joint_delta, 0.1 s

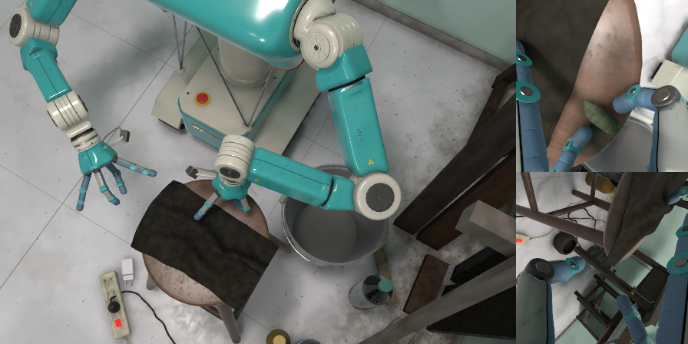R joints 61 36 -40 109 48 -50 20, 566 2 482, 40 74 -54, 51 31 80, 52, tips 0 -33 123, 94 0 110, 0 32 123, -96 0 108. L joints 61 58 -39 133 63 -101 143, 433 215 450, 11 -4 -99, -37 -93 0, 34, tips 0 24 111, 92 0 112, 0 -24 111, -92 0 112. Torso joints 25. Camera 683 437 1586, -28 -16 -95, -50 86 0

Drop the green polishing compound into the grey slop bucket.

R500500500500500500500501t500500500i502500498m500501500r500500500 L495500498499494505498501i504500496m500500500r496500496
